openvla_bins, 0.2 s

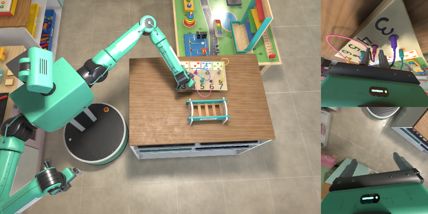R -427 350 1044, -1 35 94, 72 -65 25, 110. L 220 -189 1582, 41 -1 91, -61 -75 27, 26. Base. Camera 1491, 1 -35 -94

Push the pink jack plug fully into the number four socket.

128 128 128 128 128 128 255 132 126 133 128 128 128 60 128 128 128
